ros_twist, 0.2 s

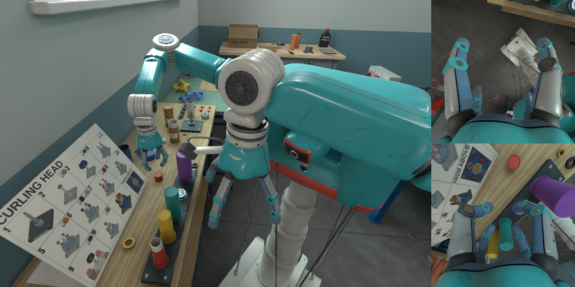R 338 -426 168, 0 0 -100, -45 89 0, 48, tips 0 -31 124, 31 0 123, 0 31 124, -30 0 124. L 418 -23 356, 0 0 -100, -1 -100 0, 126, tips 0 73 123, 73 0 123, 0 -73 123, -73 0 123. Base. Camera 661 117 663, -64 -52 -57, -64 77 2

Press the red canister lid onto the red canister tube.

right_twist: {linear: {x: -0.120, y: -0.158, z: -0.091}, angular: {x: 0.01, y: -0.01, z: -0.67}}
right_gripper: {position: 0.048}
right_thumb: {thumb_x: 0.000, thumb_y: 0.000, thumb_z: 0.000}
right_index: {index_x: 0.000, index_y: 0.000, index_z: 0.000}
right_middle: {middle_x: 0.000, middle_y: 0.000, middle_z: 0.000}
right_ring: {ring_x: 0.000, ring_y: 0.000, ring_z: 0.000}
left_twist: {linear: {x: -0.002, y: 0.000, z: 0.001}, angular: {x: 0.00, y: 0.00, z: 0.00}}
left_gripper: {position: 0.126}
left_thumb: {thumb_x: 0.000, thumb_y: 0.000, thumb_z: 0.000}
left_index: {index_x: 0.000, index_y: 0.000, index_z: 0.000}
left_middle: {middle_x: 0.000, middle_y: 0.000, middle_z: 0.000}
left_ring: {ring_x: 0.000, ring_y: 0.000, ring_z: 0.000}
cmd_vel: {linear: {x: 0.000, y: 0.000}, angular: {z: 0.00}}
